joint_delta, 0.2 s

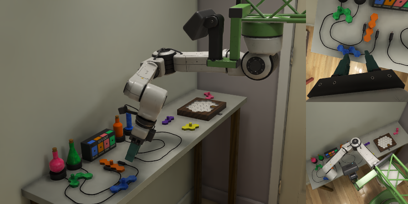R joints 6 87 -93 108 -117 87 92, 691 337 900, 37 10 -92, 20 -98 -2, 46. Torso joints 369. Base. Camera 142 1310 1484, 40 -85 -34, -91 -42 -4

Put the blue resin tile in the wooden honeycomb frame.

R450478485432495478459500 B500500500
